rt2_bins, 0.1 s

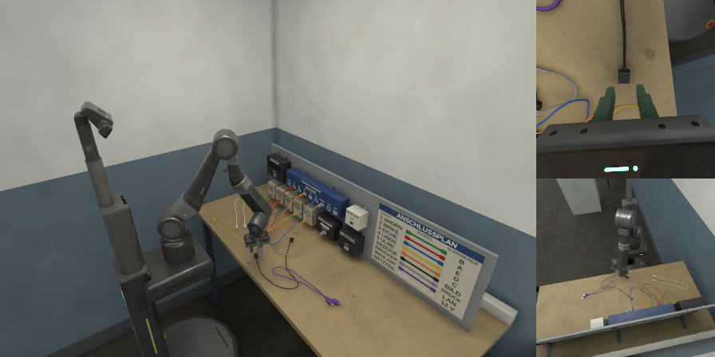R 383 -151 52, 13 35 -93, -94 34 0, 31. Base. Camera -244 -1195 1053, 50 74 -45, 82 -57 -3

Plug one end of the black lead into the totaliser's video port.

0 129 128 122 128 128 122 182 128 128 128
